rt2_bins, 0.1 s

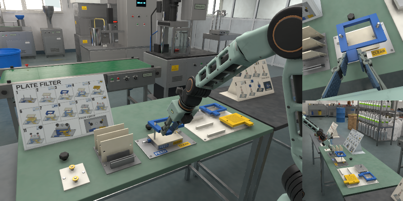R 550 -1 113, 52 -2 -85, -9 -100 -3, 31. Base. Camera -54 510 577, 76 -52 -39, -56 -83 2

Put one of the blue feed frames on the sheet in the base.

0 128 128 117 126 128 127 255 128 128 128
